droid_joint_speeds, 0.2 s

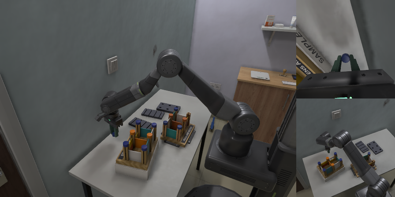R joints -22 61 59 0 59 -52, 677 181 65, 0 0 -100, 96 -27 0, 26. Torso joints 463. Base. Camera 121 838 747, 41 -78 -47, -89 -46 1

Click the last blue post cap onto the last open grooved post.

[0.08, -0.47, 0.37, 0.00, 0.10, -0.08, 0.99, -0.001, 0.000, 0.000, 0.00]
